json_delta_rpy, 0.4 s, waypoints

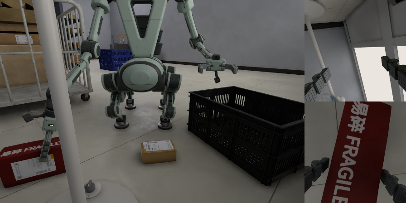R 587 -353 88, 15 -30 -94, -89 -46 0, 116. L 450 339 392, 97 -21 -8, 21 98 2, 116. Camera 1146 105 487, -95 -4 -31, -4 100 -1

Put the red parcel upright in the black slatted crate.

{"right": {"position": {"x": 0.9, "y": -0.6, "z": -3.5}, "rotation": {"roll": 0.0, "pitch": -0.1, "yaw": -0.4}, "grip": 0.65}}
